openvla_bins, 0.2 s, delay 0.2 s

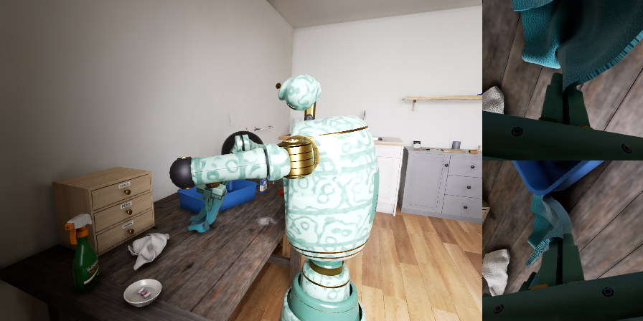R -79 105 1248, -41 86 29, 83 22 51, 3. L -140 203 1137, -17 89 42, 93 28 -21, 3. Base. Camera 539, 0 -98 -19

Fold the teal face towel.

129 115 130 118 144 133 8 127 104 122 125 135 140 9 128 128 128
